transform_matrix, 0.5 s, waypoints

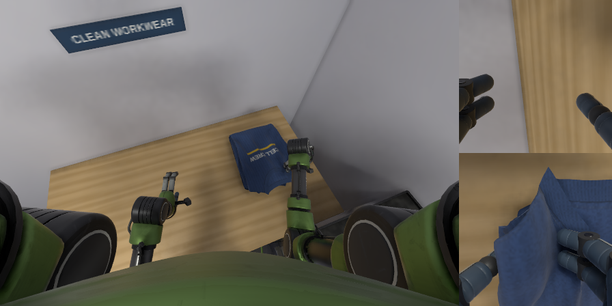R 458 -319 85, -3 7 -100, -34 94 7, 41, tips 0 -30 146, 12 29 147, -12 28 147. L 320 218 221, 79 3 -61, -61 -2 -79, 79, tips 0 49 146, 12 -47 146, -12 -47 147. Base. Head 0 62. Camera 95 0 920, 47 0 -88, 0 -100 0
right matrix: -0.938 -0.344 -0.026 0.458 -0.345 0.936 0.066 -0.319 0.002 0.071 -0.997 0.085; gripper: 0.041; thumb: 0.000 -0.030 0.146; index: 0.012 0.029 0.147; middle: -0.012 0.028 0.147
left matrix: 0.038 -0.613 0.789 0.320 -0.999 -0.021 0.032 0.218 -0.003 -0.790 -0.613 0.221; gripper: 0.079; thumb: 0.000 0.049 0.146; index: 0.012 -0.047 0.146; middle: -0.012 -0.047 0.147
base: 0.000 0.000 0.000
head: 0.000 1.083

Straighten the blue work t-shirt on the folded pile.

right matrix: -0.938 -0.345 -0.025 0.461 -0.346 0.936 0.065 -0.327 0.001 0.070 -0.998 0.086; gripper: 0.060; thumb: 0.000 -0.039 0.146; index: 0.012 0.038 0.147; middle: -0.012 0.038 0.147
left thumb: 0.000 0.048 0.146
head: -0.001 1.083
